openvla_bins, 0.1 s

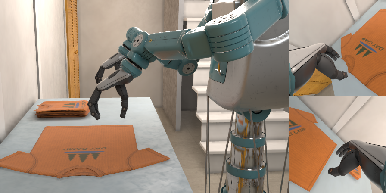R -136 -42 1512, -1 98 22, -100 1 -8, 57, tips 15 11 125, 21 83 125, 4 83 125. L -101 51 1097, -1 98 22, 100 -1 8, 57, tips 15 -11 125, 21 -83 125, 4 -83 125. Base. Camera 1247, 1 -98 -22

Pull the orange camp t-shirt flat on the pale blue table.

128 136 130 128 128 128 153 128 128 128 128 128 128 128 128 128 128 136 130 128 128 128 153 128 128 128 128 128 128 128 128 128 128 128 128
